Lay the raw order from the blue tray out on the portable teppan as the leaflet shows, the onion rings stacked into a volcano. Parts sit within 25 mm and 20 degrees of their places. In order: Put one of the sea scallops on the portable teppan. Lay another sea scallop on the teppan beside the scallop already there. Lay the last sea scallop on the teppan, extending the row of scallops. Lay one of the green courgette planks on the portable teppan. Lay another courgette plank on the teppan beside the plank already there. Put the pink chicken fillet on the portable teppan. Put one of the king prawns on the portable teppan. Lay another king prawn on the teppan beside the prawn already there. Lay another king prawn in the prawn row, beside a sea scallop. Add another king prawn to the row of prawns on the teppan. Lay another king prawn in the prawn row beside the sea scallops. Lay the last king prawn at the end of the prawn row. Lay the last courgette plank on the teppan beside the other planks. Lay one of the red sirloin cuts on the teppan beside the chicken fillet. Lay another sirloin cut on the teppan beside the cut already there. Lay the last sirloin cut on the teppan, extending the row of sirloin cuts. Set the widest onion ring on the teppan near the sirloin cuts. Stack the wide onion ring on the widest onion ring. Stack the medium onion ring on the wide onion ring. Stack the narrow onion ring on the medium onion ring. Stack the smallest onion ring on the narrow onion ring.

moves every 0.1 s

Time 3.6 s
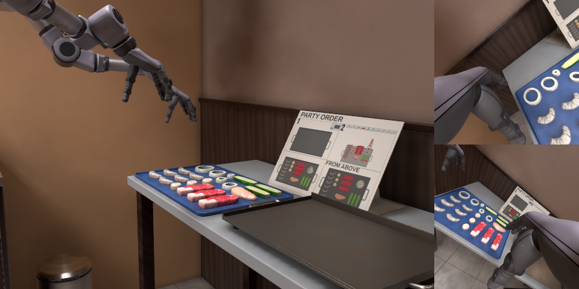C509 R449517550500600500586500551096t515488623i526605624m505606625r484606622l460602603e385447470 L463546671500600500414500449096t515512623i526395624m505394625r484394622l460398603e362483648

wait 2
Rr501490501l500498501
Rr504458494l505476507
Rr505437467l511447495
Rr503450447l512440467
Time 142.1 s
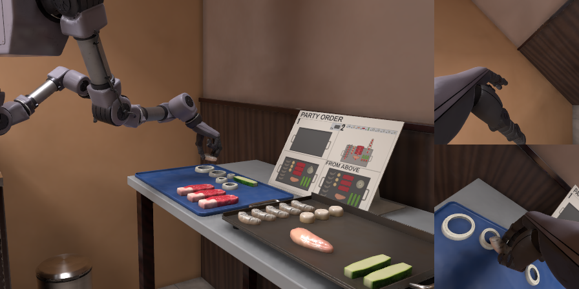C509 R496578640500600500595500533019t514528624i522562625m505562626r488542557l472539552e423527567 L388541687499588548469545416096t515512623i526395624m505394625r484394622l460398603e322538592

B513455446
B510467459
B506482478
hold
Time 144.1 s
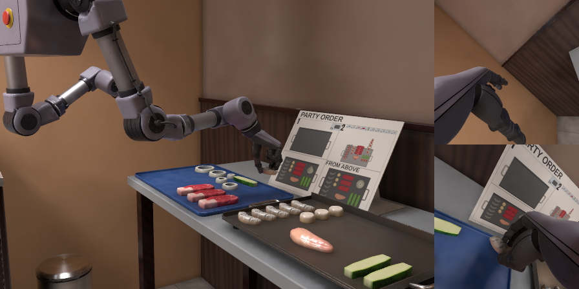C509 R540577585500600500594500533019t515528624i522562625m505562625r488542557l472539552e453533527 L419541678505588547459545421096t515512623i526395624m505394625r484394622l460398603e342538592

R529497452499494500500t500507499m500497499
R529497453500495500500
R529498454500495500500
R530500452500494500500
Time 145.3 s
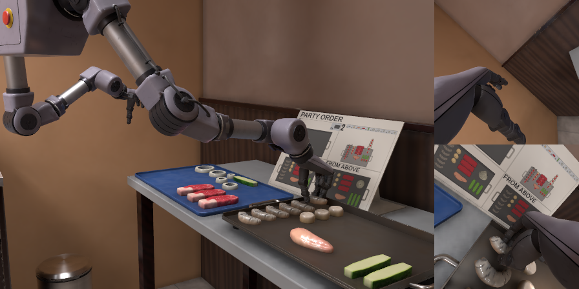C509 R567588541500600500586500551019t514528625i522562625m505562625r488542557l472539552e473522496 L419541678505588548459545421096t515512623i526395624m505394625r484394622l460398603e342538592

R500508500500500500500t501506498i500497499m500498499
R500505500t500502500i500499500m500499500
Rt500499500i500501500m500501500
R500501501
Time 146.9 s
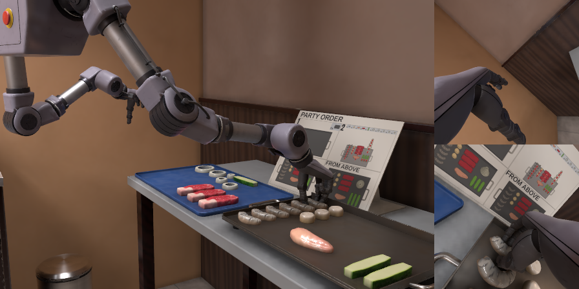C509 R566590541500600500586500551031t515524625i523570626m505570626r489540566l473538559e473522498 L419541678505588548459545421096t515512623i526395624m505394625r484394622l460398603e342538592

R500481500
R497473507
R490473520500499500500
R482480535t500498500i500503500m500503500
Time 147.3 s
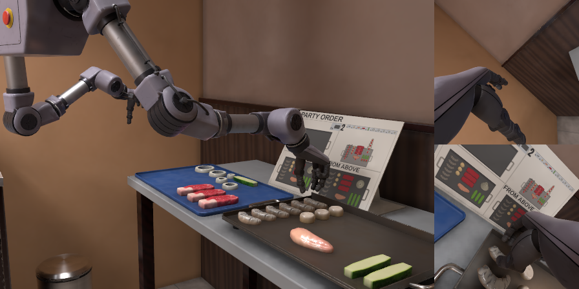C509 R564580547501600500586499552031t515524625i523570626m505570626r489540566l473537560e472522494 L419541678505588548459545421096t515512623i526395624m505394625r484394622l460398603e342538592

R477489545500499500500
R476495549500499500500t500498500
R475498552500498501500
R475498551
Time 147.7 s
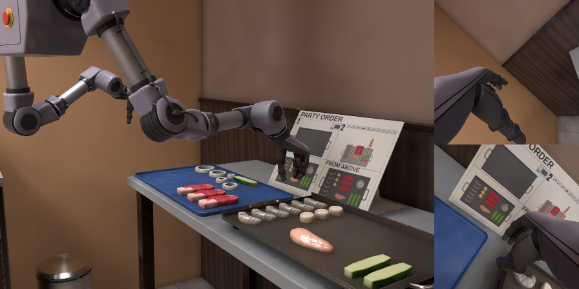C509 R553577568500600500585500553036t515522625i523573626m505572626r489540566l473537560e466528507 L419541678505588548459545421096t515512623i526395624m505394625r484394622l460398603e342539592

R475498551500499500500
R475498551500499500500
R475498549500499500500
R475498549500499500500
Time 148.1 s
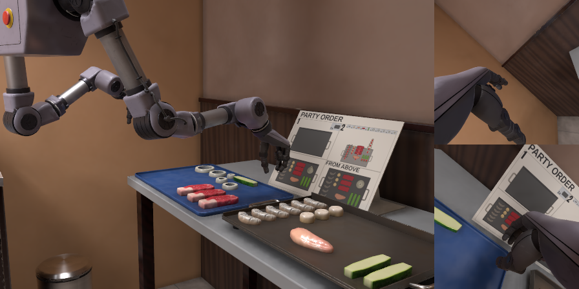C509 R543576590500600500584500554036t515522625i523573626m505572626r489540566l473537560e458531526 L419541678505588548459545421096t515512623i526395624m505394625r484394622l460398603e342539592

R475499551500498500500
R476503550
R476507549500499500500
R477515544500499500500
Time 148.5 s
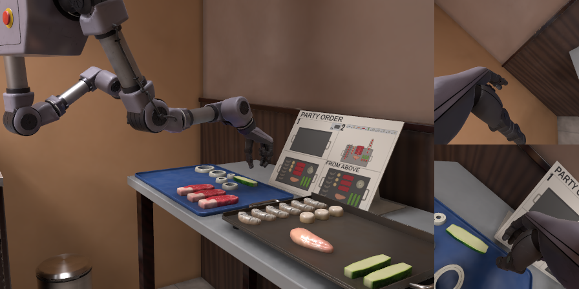C509 R533578611500600499583500556036t515522625i523573626m505572626r489540566l473537560e451529544 L419541678505588548459545421096t515512623i526395624m505394625r484394622l460398603e342539592

R480523538
R486528528500499500500
R492528516501499500500
R497521506
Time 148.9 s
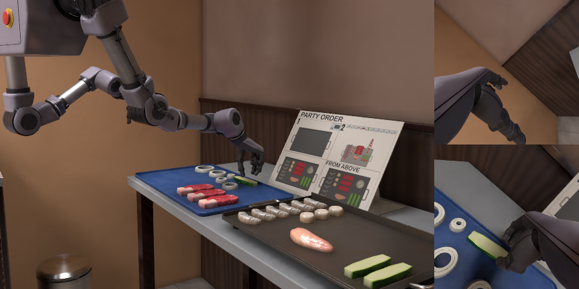C509 R527589621500600500582500557036t515522625i523573626m505572626r489540566l473537560e450525553 L419541678505588548459545421096t515512623i526395624m505394625r484394622l460398603e342539592

hold
R500502500
hold
hold
hold
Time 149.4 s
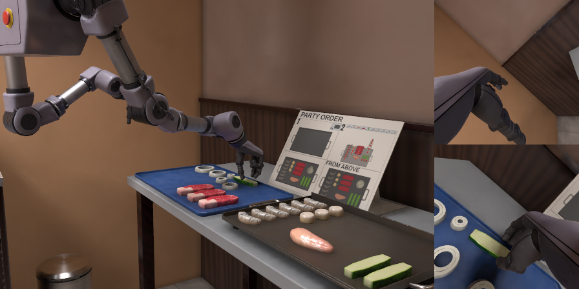C509 R527591621500600500582500557036t515522625i523573626m505572626r489540566l473537560e450525553 L419541678505588548459545421096t515512623i526395624m505394625r484394622l460398603e342538592

R494503506
R488506511500499500500t500503500i500497500m500497500
R490509510t500506500i499494500m500494500
R497509503t500506500
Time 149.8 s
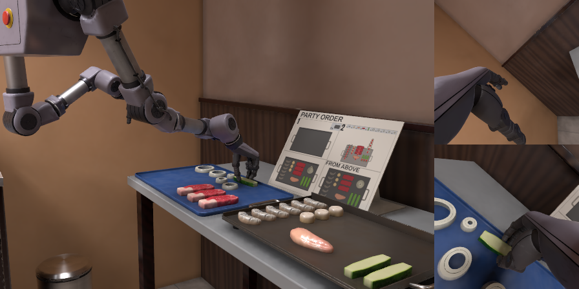C509 R524594625500600500582500558028t515526625i522569626m505569626r489540566l473537560e449524555 L419541678505588548459545421096t515512623i526395624m505394625r484394622l460398603e342538592

R500508500t500506500i499494500
R500506500t500505500i499494500m500501500
Rt500501499i500498499m500498499
Rt501506498i500497499m500496499r500500499l500500499
Rt501509498m500495499r500500497l500500497
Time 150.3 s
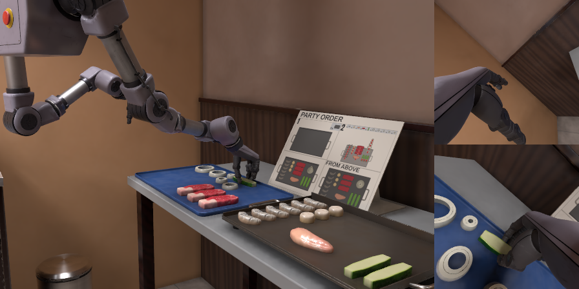C509 R524595625500600500582500558024t515527624i522566625m505566625r489540565l473537559e449523556 L419541678505588548459545421096t515512623i526395624m505394625r484394622l460398603e342538592

hold
Ri500496499r500500497l500500497
Rt501507498r500500497l500500498
Rl500500498
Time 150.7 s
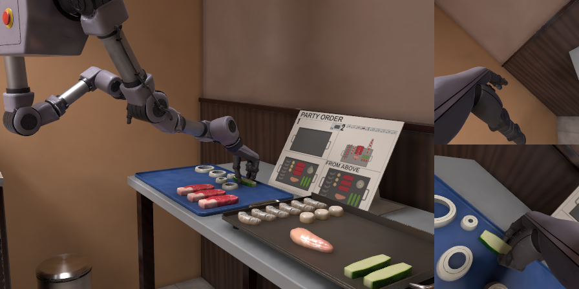C509 R524595625500600500582500558023t515528625i522566625m505566626r489540561l473538556e449523556 L419541678505588548459545421096t515512623i526395624m505394625r484394622l460398603e342538592

Rr500500497l500500498
R499498499
R499493499
R500482500t501508498r500501499l500501499
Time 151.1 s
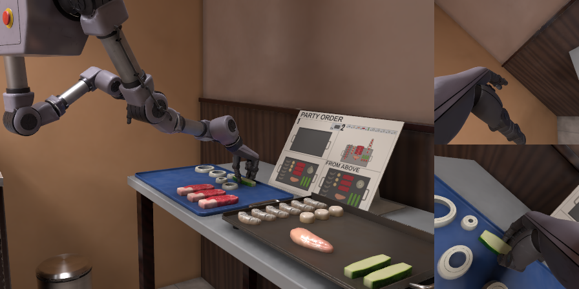C509 R524594624500600500582500558023t515527624i522566625m505566626r489540559l473537554e449524555 L419541678505588548459545421096t515512623i526395624m505394625r484394622l460398603e342539592

R501471501
R501463501
R500463500r500502499l500501499
R500475500
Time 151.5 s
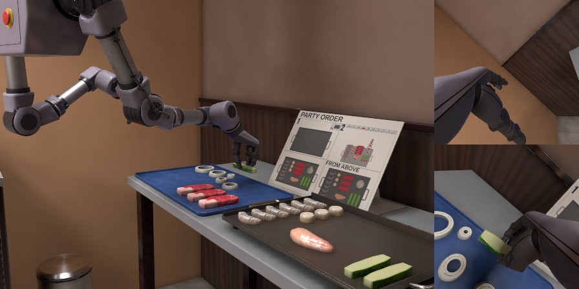C509 R524580625500600500582499558023t515528624i522566625m505566626r488541558l473539553e446525554 L419541678505588548459545421096t515512623i526395624m505394625r484394622l460398603e342538592

R500491500
hold
hold
hold
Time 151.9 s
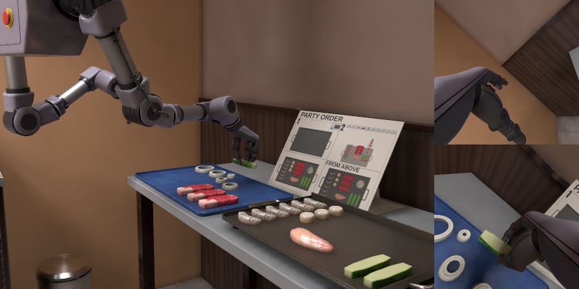C509 R524578625500600500582500558023t515528624i522566625m505566626r488542557l472539552e446525555 L419541678505588548459545421096t515512623i526395624m505394625r484394622l460398603e342538592

B497494500
B492484500
B487472500
B483461500
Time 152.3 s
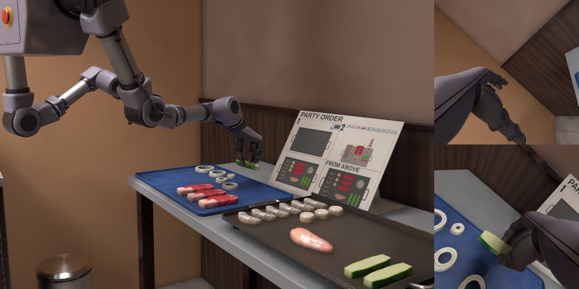C509 R527578617500600500582500558023t515528624i522566625m505566626r488542557l472539552e448525548 L422541670505588548459545421096t515512623i526395624m505394625r484394622l460398603e345538586

B479452500
B476447500
B474443500
B473441500
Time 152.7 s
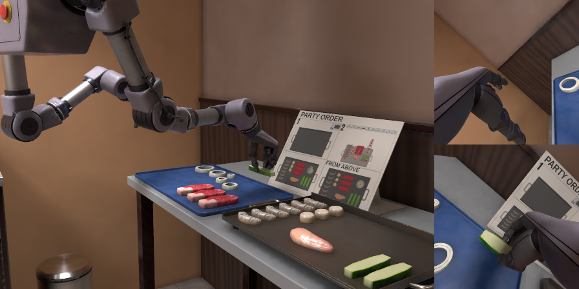C509 R538578593500600500582500558023t515528624i522566625m505566626r488542557l472539552e458525526 L433541647505588548459545421096t515512623i526395624m505394625r484394622l460398603e355538564

B473442500
B475445500
B478450500
B482458500
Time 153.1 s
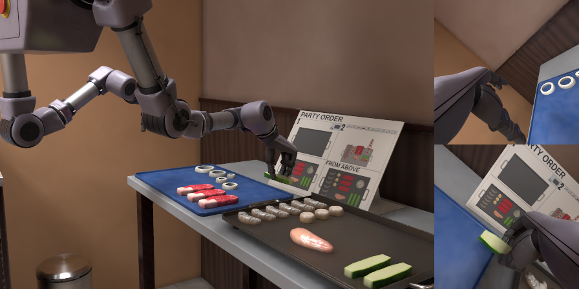C509 R548578570500600500582500558023t515528624i522566625m505566626r488542557l472539552e468525503 L443541623505588547459545421096t515512623i526395624m505394625r484394622l460398603e365538540

B486469500
B490480500
B496492500
hold
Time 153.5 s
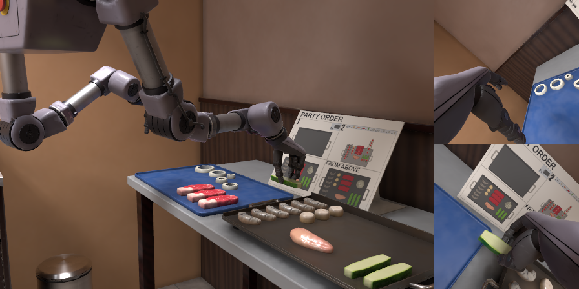C509 R551578562500600500582500558023t515528624i522566625m505566626r488542557l472539552e473525493 L446541616505588548459545421096t515512623i526395624m505394625r484394622l460398603e369539530

hold
hold
hold
hold
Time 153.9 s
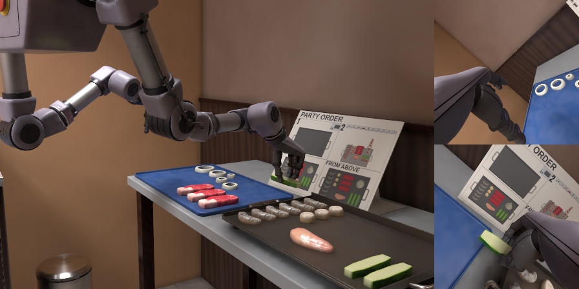C509 R551578563500600500582500558023t515528624i522566625m505566626r488542557l472539552e473525493 L446541617505588548459545421096t515512623i526395624m505394625r484394622l460398603e369538530

hold
R502499489500496500500
R504498476500491500500t500507499m500496498
R505499463500487500500
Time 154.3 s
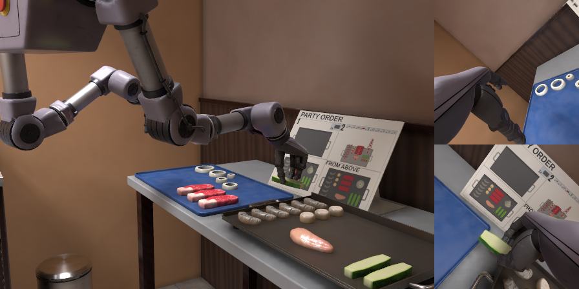C509 R552578557500600500576500565023t515527624i522566625m505566625r488542557l472539552e473527489 L446541617505588547459545421096t515512623i526395624m505394625r484394622l460398603e369538530

R506500458500484500500
R507500454500483500500
R508499451500482500500
R508499449500481501500
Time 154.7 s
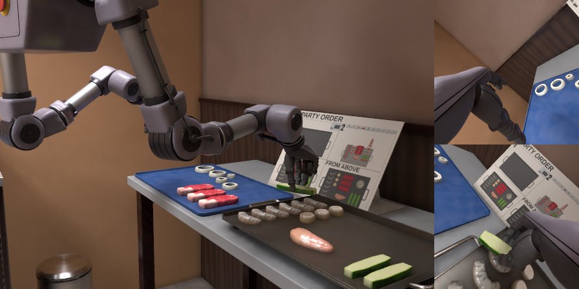C509 R555577536501600500557499582024t515527625i522565625m505566625r488542557l472539552e477533469 L446541617505588547459545421096t515512623i526395624m505394625r484394622l460398603e369538531

R508499450500481501500
R508498451500481501500
R508498450500481501500
R508498450500481500500
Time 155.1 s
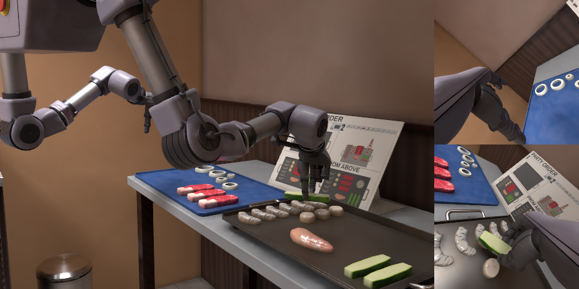C509 R557577516500600500532500595024t515527625i522565625m505566625r488542557l472539552e486531445 L446541617505588547459545421096t515512623i526395624m505394625r484394622l460398603e369538531

R508499449500481500500
R508499449500481501500
R508498451500482501500
R509498451500482501500
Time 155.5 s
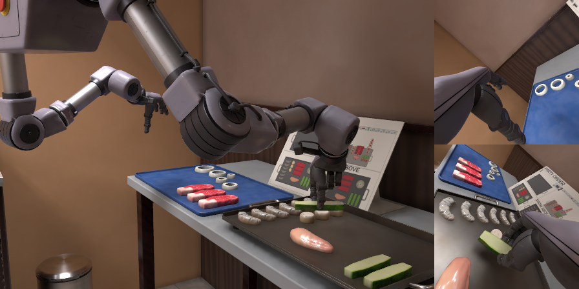C509 R560576495501600500505500600024t515527625i522565625m505566625r488542557l472539552e497520423 L446541617505588547459545421096t515512623i526395624m505394625r484394622l460398603e369538531

R509499450500481501500
R509500450500481500500
R508500451500482500500
R507503451500481501500
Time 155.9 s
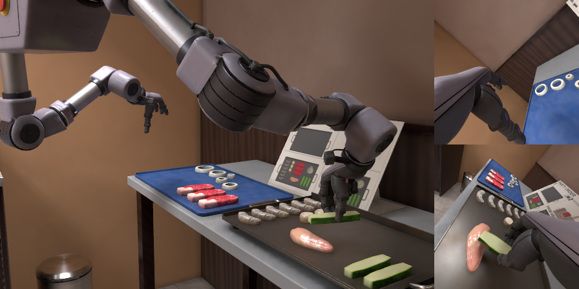C509 R563576473501600500477500597024t515527625i522565625m505566625r488542557l472539552e505507410 L446541617505588547459545421096t515512623i526395624m505394625r484394622l460398603e369538530

R507505455500481501500t502508498i500497499
R506508461500483500500
R506512466499484500500
R504517475499487500500
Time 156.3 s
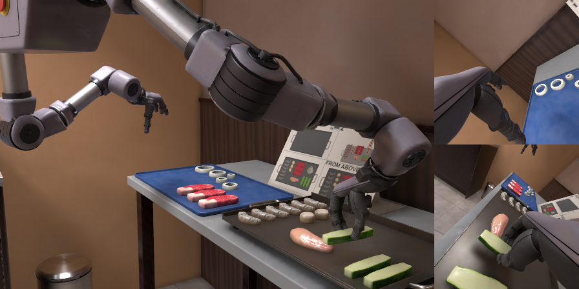C509 R566580457500600501454500589023t516528624i522566625m505566625r488542557l472539552e509503411 L446541616505588548459545421096t515512623i526395624m505394625r484394622l460398603e369538530

R502520485500491500500
R500521493
R500518498499499500500
R500512500
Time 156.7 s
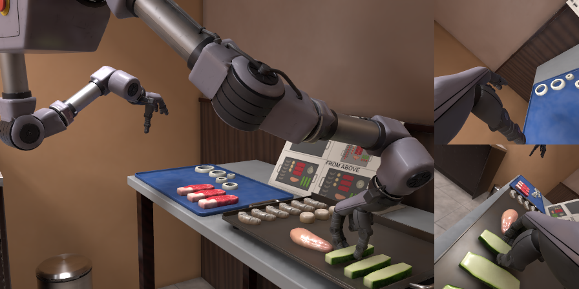C509 R566588454500600501449499586023t516528624i522566625m505566625r488542557l472539552e510508419 L446541617505588548459545421096t515512623i526395624m505394625r484394622l460398603e369539530

R501507500t500505499m500497499
R500505499t500502500i500499500m500499500
R500503500t500499500i500501500m500501500
hold
R500499500t500499500i500501500m500501500
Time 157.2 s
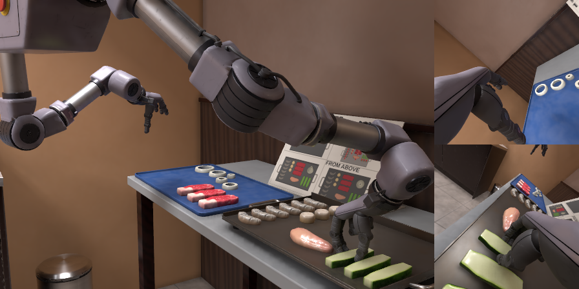C509 R566590454500600500449500586026t516526625i522567625m505567625r488542557l472539552e510509421 L446541617505588548459545421096t515512623i526395624m505394625r484394622l460398603e369538530

R500488500i500501500m500501500
R500477500t500498500i500503500m500503500
R501472499m500502500r500499502l500499502
R500474500r500499505l500499504
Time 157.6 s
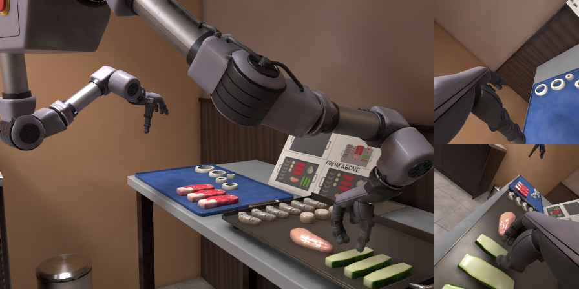C509 R566582454500600500449500586030t516524625i522570625m505569625r488542558l473539553e510505414 L446541617505588547459545421096t515512623i526395624m505394625r484394622l460398603e369538530

R500484501r500498506l500499505
R500494500r500499505l500499504
Rt499500500m500501500r500499504l500499503
Rl500500502
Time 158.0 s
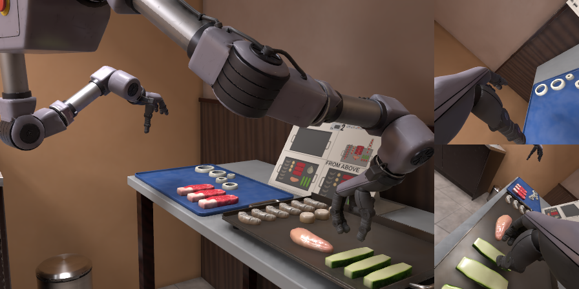C509 R566578454500600500449500586031t515524625i523570625m505569625r489540564l473537558e510502411 L446541617505588548459545421096t515512623i526395624m505394625r484394622l460398603e369539530

R500500500 B500501501
Rr500500501 B496502510
B490504527
B483507545
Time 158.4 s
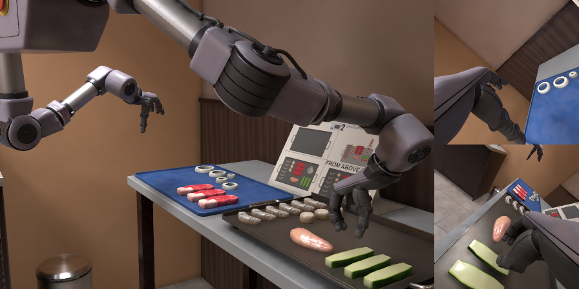C509 R566578459500600500446500584032t515524625i523570625m505570625r489540566l473538559e511502414 L440541617504588548462545419096t515512623i526395624m505394625r484394622l460398603e366538528

B478509557
B477509561
B479508556
B483506546
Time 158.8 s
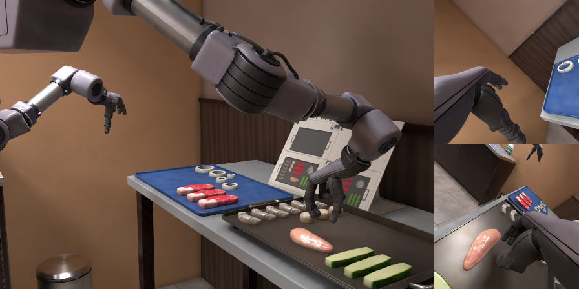C509 R558578482500600500433500574032t515524625i523570625m505570625r489540566l473538559e512502429 L407541617496588548476545414096t515512623i526395624m505394625r484394622l460398603e349538517

B488504531
hold
hold
hold
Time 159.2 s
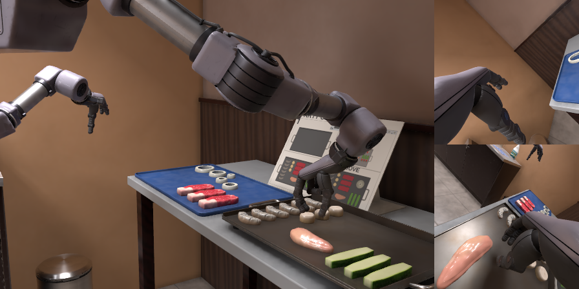C509 R555578489500600500429500570032t515524625i523570625m505570625r489540566l473538559e512502433 L397541615493588547481545413096t515512623i526395624m505394625r484394622l460398603e345538512

hold
hold
hold
R494499510500501500500
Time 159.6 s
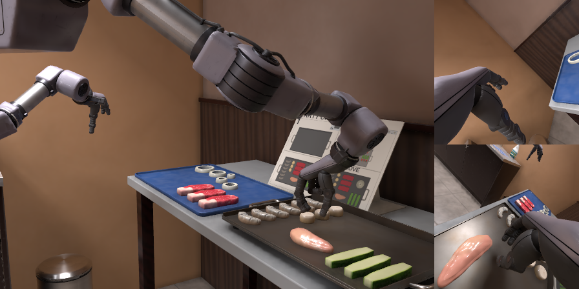C509 R555578489500600500429500570032t515524625i523570625m505570625r489540566l473538559e512502433 L397541615493588547481545413096t515512623i526395624m505394625r484394622l460398603e345538512

R486499521500502500500t500496500i500503500m500503500
R478499532500502500500t500493500i501507500m500507500
R475500538500503500500t500490500i501510500m500510500
R472500543500504500500t500491500i501509500m500509500
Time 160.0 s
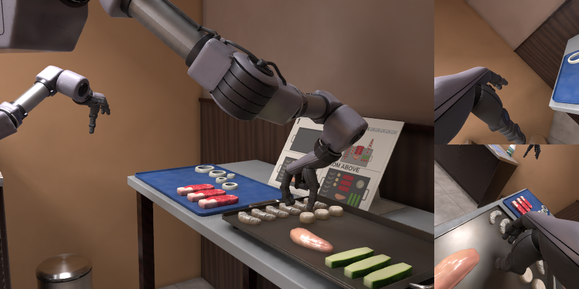C509 R547578501500600500431500573045t515518625i523577625m505577625r489540566l473538559e509507435 L397541615493588547481545413096t515512623i526395624m505394625r484394622l460398603e345539512

R471499544500504500500
R471499545500503500500
R471499544501503500500
R471499544501504500500
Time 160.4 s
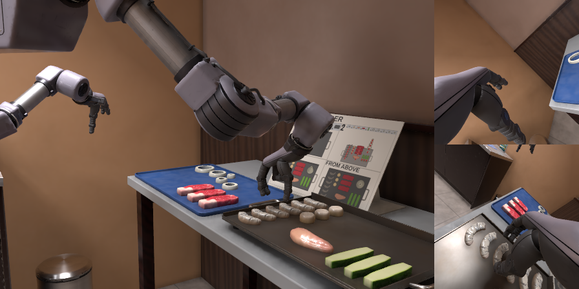C509 R535577520500600500435500576055t515512625i524582625m505582625r489540566l473538559e501517444 L397541615493588547481545413096t515512623i526395624m505394625r484394622l460398603e345539512

R471499544500504500500
R471499545500504500500
R470499546500504500500
R470499544500503500500
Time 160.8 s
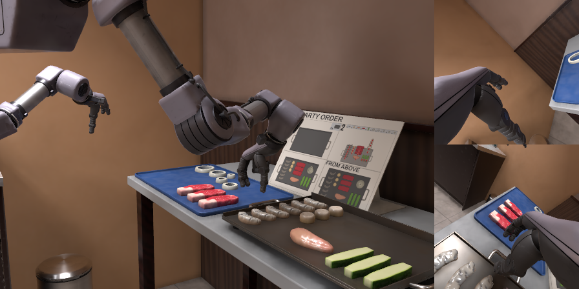C509 R522577539500600500440500580056t515512625i524582625m505582625r489540566l473538559e490526459 L397541615493588547481545413096t515512623i526395624m505394625r484394622l460398603e345539512

R471499544500503500500
R471499545500504500500
R471499545500504500500
R471499544501504499500
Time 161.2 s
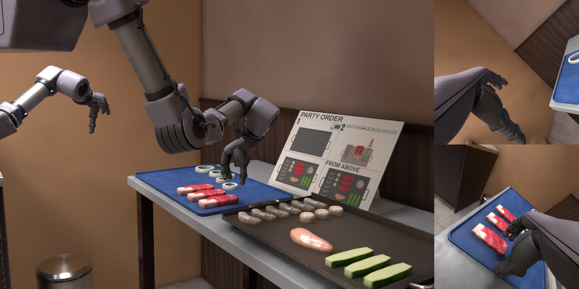C509 R510577559499600500444500583056t515512625i524582625m505582625r489540566l473538559e478530477 L397541615493588547481545413096t515512623i526395624m505394625r484394622l460398603e345539512

R470499545501504499500
R470499544500504500500
R471500545500504500500
R472504545500504500500
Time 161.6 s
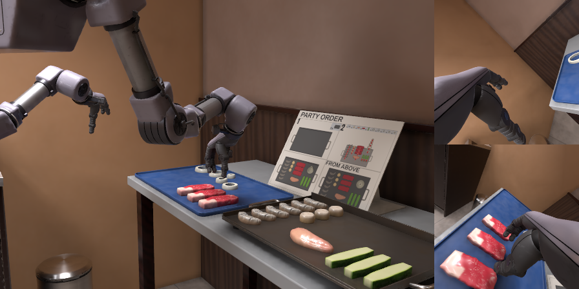C509 R498576578500600500449500586056t515512625i524582625m505582625r489540566l473538559e466528494 L397541615493588547481546413096t515512623i526395624m505394625r484394622l460398603e345539512

R472508543500504499500
R474515539501504499500
R478521532501503500500
R486525520500503500500
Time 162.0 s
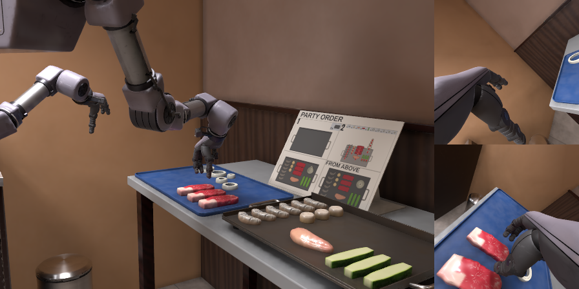C509 R487582595500600500454500589056t515512625i524582625m505582625r489540566l473538559e460521507 L397541615493588547481545413096t515512623i526395624m505394625r484394622l460398603e345539512

R494523510
R498516503
hold
hold
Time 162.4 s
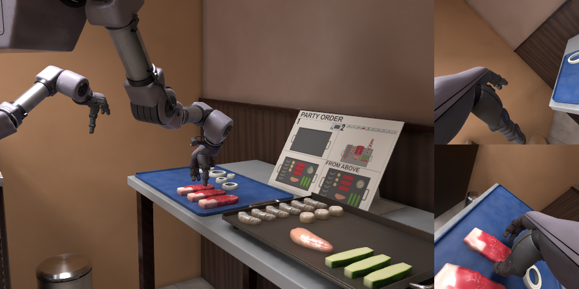C509 R485589597500600500455500590056t515512625i524582625m505582625r489540566l473538559e460519510 L397541615493588547481545413096t515512623i526395624m505394625r484394622l460398603e345538512

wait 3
R501500500
hold
R501500500
hold
hold
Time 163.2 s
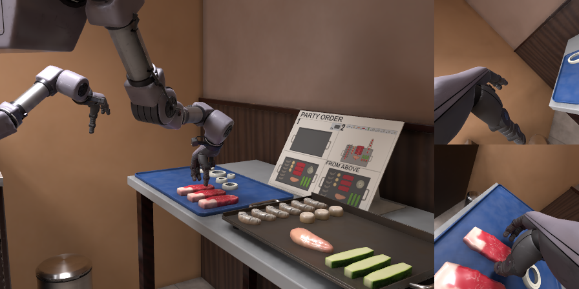C509 R486589597500600500455500590056t515512625i524582625m505582625r489540566l473538559e460519510 L397541615493588547481545413096t515512623i526395624m505394625r484394622l460398603e345538512

R492503496
R484506492500499500500t500503500i500498500m500498500
R486513493t500507500i500495500m500495500
R495516498m500495500
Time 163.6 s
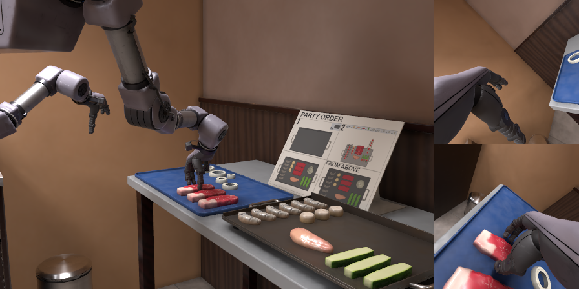C509 R481593595500600500455500589048t515516625i523579625m505579625r489540566l473538559e457521508 L397541615493588547481545413096t515512623i526395624m505394625r484394622l460398603e345538512

R501512501t500505500i500495500m500495500
R501506501t500504500i500495500m500495500
R500504499t500500499i500499500m500499500
Rt501506499i500498500m500499500r500500499
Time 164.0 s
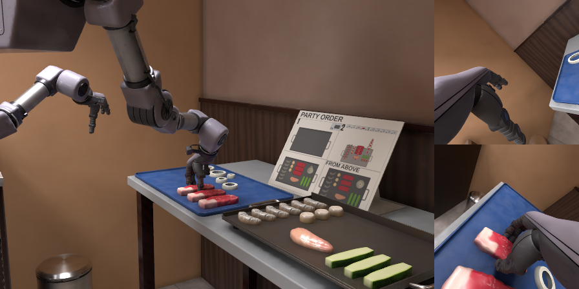C509 R481595595500600500455500589045t515517624i523577626m505576626r489540566l473538559e458520509 L397541615493588547481545413096t515512623i526395624m505394625r484394622l460398603e345538512

Rt501511498i500496499m500497499r500500497l500500497
Rt501514498i500494499m500494498
Rt501512498r500500497
R500500500t501513498i499493499m500493498r500500497l500500498
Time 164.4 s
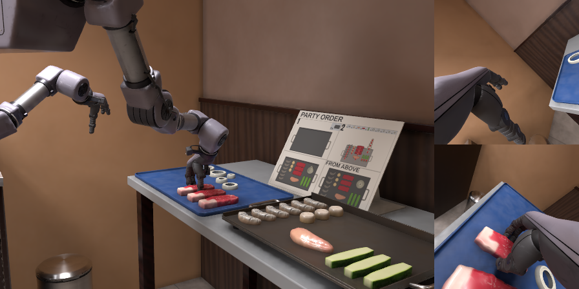C509 R481595595500600500455500589042t515520624i523576625m505576625r489540563l473538556e458520509 L397541615493588547481545413096t515512623i526395624m505394625r484394622l460398603e345538512

R500497500l500500498
R500492500r500500497l500500498
R500481500l500501498
R500474501r500501497l500501498
